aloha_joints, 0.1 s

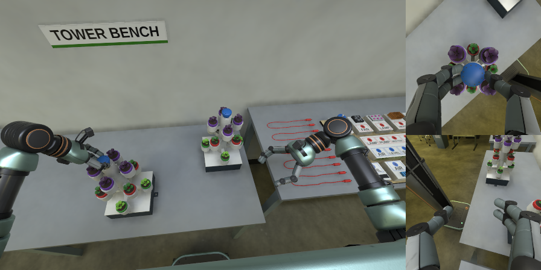R joints 4 42 96 98 -104 0, 382 -263 1080, -22 79 -57, 96 27 0, 75, tips 0 -47 146, 12 46 146, -12 46 147. L joints 6 42 115 56 -96 66, 470 323 1085, 24 -24 -94, -71 -71 0, 36, tips 0 27 145, 12 -26 146, -12 -26 146. Torso joints 880. Base. Head -5 52. Camera 127 -7 1634, 61 -5 -79, -9 -100 0
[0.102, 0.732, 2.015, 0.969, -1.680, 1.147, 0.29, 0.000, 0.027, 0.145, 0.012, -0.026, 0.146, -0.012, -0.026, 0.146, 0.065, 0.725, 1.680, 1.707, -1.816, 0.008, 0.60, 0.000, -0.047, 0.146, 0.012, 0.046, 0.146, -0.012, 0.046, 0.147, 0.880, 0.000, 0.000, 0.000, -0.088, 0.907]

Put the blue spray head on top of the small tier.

[0.105, 0.729, 2.015, 0.967, -1.684, 1.147, 0.18, 0.000, 0.028, 0.145, 0.012, -0.025, 0.146, -0.012, -0.025, 0.146, 0.067, 0.723, 1.678, 1.705, -1.817, 0.008, 0.60, 0.000, -0.047, 0.146, 0.012, 0.046, 0.146, -0.012, 0.046, 0.147, 0.879, 0.000, 0.000, 0.000, -0.088, 0.908]
